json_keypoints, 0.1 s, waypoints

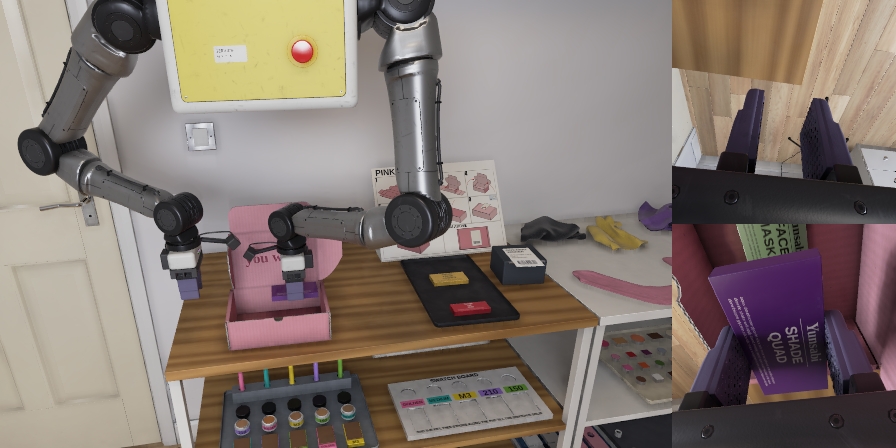R 146 -5 108, 0 0 -100, 99 11 0, 55. L 40 207 177, 0 0 -100, -99 -10 0, 30. Base. Camera -875 -98 677, 93 -1 -37, -2 -100 -3
{"right": {"points": [145.2, -3.9, 228.4, 108.1, -8.6, 108.3, 182.9, -0.5, 108.5]}, "left": {"points": [38.9, 207.4, 296.8, 14.5, 204.6, 176.7, 64.5, 209.9, 177.0]}, "base": [0.0, 0.0, 0.000]}

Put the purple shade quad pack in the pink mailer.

{"right": {"points": [140.7, 36.9, 229.0, 105.1, 32.9, 108.9, 176.6, 40.8, 109.0]}, "left": {"points": [39.7, 209.1, 296.3, 15.0, 204.6, 176.3, 65.1, 209.9, 176.4]}, "base": [0.0, -0.2, 0.000]}
